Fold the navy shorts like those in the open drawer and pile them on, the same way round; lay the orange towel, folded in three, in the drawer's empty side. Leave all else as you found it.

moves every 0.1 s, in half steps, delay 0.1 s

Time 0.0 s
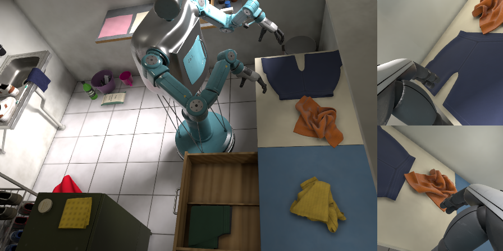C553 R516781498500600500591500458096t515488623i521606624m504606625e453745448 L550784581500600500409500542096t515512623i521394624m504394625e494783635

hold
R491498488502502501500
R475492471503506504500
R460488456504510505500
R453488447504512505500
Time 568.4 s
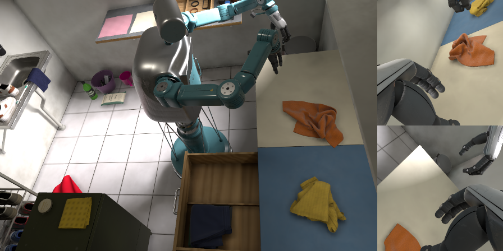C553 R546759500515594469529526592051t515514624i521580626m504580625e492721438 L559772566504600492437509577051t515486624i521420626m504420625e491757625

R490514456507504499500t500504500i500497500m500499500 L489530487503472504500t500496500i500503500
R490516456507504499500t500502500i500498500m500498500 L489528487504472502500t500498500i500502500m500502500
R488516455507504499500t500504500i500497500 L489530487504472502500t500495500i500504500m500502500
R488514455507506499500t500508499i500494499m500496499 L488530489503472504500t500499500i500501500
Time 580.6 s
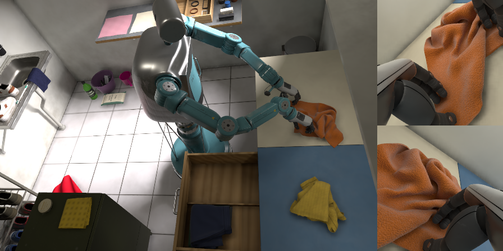C553 R569822456503600506590499457028t515524625i521567625m504568625e481763430 L561822499500600494402501519028t515474624i521431625m504432625e497766567

R498510499t501512497i500493498m500497499 Lt502477493i500515496m500507498
Rt501513496i499492498m500496499 Lt503477491i500515495m500508497
Rt502518493i499488496m500494498 L499506502t502485495i499510497m500505499
Rm500494498 Lt501494498i499506498m500502500
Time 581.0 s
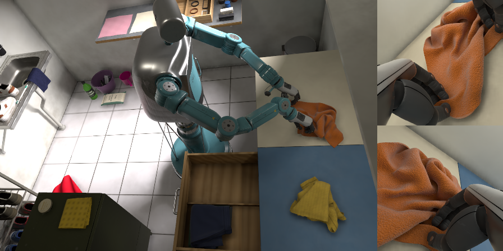C553 R569822456503600506590499457008t516539621i521559623m504564624e481763430 L562823499500600494402501519002t516457620i521441623m504440622e497766567

R500508500t501511496i500492498m500495499 Lt501497500i499504499m500500501
Rt501507498i500495499m500498500 L500506500t501501501i500503500
Rt500505499i500496500m500500501 Lt501503501i500501500m500499501
R500508500t500501500i500498500 L500508500t500504502i500501501
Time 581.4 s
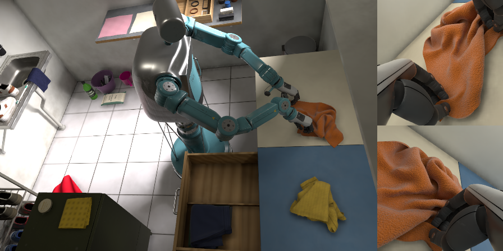C553 R569823456503600506590500457003t516540621i521558624m504561623e481763430 L561823499500600494402501519004t515459622i521440624m504440623e497766567

R500510500t499499501i500499500m500501501 Lt500504502i500500501m500499502
Rt499498502i500500501m500501502 Lt500504502i500499501
Rt499496502i500501501m500502502 L499508502
hold
Rt499496501i500503500 L502508501t500504501
Rt499495501i500503501m500500501 Lm500500501
